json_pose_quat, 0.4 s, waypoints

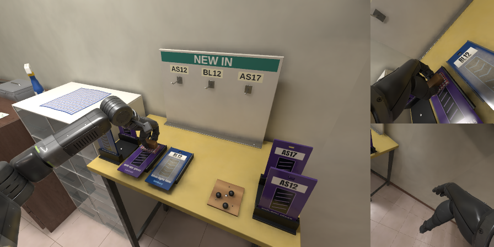R 333 -499 257, 0 0 -100, 100 0 0, 96, tips 15 -12 123, 21 106 124, 4 106 125, -13 107 122, -28 104 102. L 548 415 54, 1 10 -100, -99 15 0, 18, tips 15 -29 124, 20 -63 125, 5 -61 125, -12 -58 121, -27 -61 109. Base. Head 26 29. Camera 120 39 502, 74 38 -55, 43 -90 -4
{"right": {"position": [0.333, -0.499, 0.257], "rotation": [0.001, 0.707, 0.707, 0.002], "gripper": 0.096, "thumb": [0.015, -0.012, 0.123], "index": [0.021, 0.106, 0.124], "middle": [0.004, 0.106, 0.125], "ring": [-0.013, 0.107, 0.122], "little": [-0.028, 0.104, 0.102]}, "left": {"position": [0.548, 0.415, 0.054], "rotation": [0.036, -0.653, 0.756, 0.033], "gripper": 0.018, "thumb": [0.015, -0.029, 0.124], "index": [0.020, -0.063, 0.125], "middle": [0.005, -0.061, 0.125], "ring": [-0.012, -0.058, 0.121], "little": [-0.027, -0.061, 0.109]}, "base": [0.000, 0.000, 0.000], "head": [0.448, 0.501]}

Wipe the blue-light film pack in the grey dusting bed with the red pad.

{"right": {"position": [0.334, -0.498, 0.257]}, "left": {"position": [0.550, 0.356, 0.067], "rotation": [0.037, -0.649, 0.759, 0.037], "gripper": 0.003, "thumb": [0.015, -0.054, 0.115], "index": [0.021, -0.047, 0.120], "middle": [0.004, -0.057, 0.123], "ring": [-0.011, -0.052, 0.119], "little": [-0.028, -0.062, 0.109]}}
